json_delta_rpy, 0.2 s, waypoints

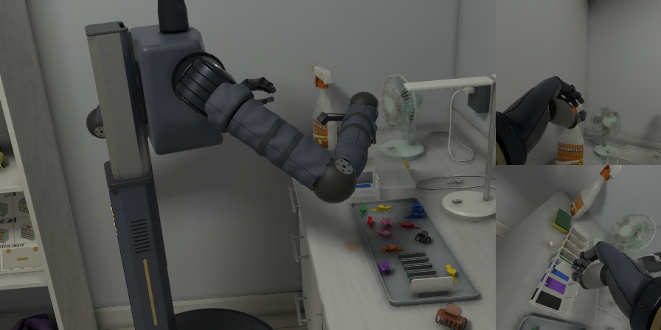R 503 -58 100, 9 3 -100, 34 94 6, 0, tips 15 40 124, 24 54 125, 6 53 125, -10 43 56, -22 42 50. L 354 242 231, 89 -43 -13, -32 -40 -86, 15, tips 15 -32 124, 21 -62 125, 4 -62 125, -13 -62 121, -28 -64 109. Base. Camera -164 -1438 753, 23 89 -39, 96 -28 -8

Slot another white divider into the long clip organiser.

{"right": {"position": {"x": 0.1, "y": 0.0, "z": -3.1}, "rotation": {"roll": 0.1, "pitch": -0.1, "yaw": 0.0}, "thumb": {"thumb_x": 1.1, "thumb_y": 10.6, "thumb_z": -3.6}, "index": {"index_x": -1.1, "index_y": -4.6, "index_z": -1.7}, "middle": {"middle_x": -0.5, "middle_y": -5.5, "middle_z": -3.4}, "ring": {"ring_x": -0.1, "ring_y": 0.2, "ring_z": -0.1}, "little": {"little_x": 0.3, "little_y": 0.0, "little_z": 0.0}}, "left": {"position": {"x": 0.0, "y": 0.0, "z": -0.1}, "thumb": {"thumb_x": 0.6, "thumb_y": 0.3, "thumb_z": 0.2}, "middle": {"middle_x": 0.0, "middle_y": -0.1, "middle_z": 0.0}, "little": {"little_x": 0.1, "little_y": -0.1, "little_z": 0.0}}}
